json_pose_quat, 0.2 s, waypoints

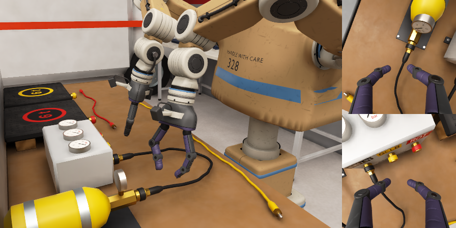R 447 -109 108, 25 -12 -96, -43 -90 1, 36, tips 0 -27 146, 0 26 146. L 446 151 108, 25 13 -96, 43 -90 -1, 36, tips 0 26 146, 0 -26 146. Base. Camera 716 658 448, -45 -83 -35, -88 47 1
{"right": {"position": [0.447, -0.109, 0.108], "rotation": [0.034, 0.966, -0.217, 0.135], "gripper": 0.036, "thumb": [0.000, -0.027, 0.146], "index": [0.000, 0.026, 0.146]}, "left": {"position": [0.446, 0.151, 0.108], "rotation": [0.036, -0.966, -0.217, -0.136], "gripper": 0.036, "thumb": [0.000, 0.026, 0.146], "index": [0.000, -0.026, 0.146]}, "base": [0.000, 0.000, 0.000]}

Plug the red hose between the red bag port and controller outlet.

{"right": {"position": [0.443, -0.135, 0.106], "rotation": [0.050, 0.946, -0.291, 0.135], "thumb": [0.000, -0.027, 0.145]}, "left": {"position": [0.442, 0.155, 0.107], "rotation": [0.050, -0.944, -0.296, -0.135]}}
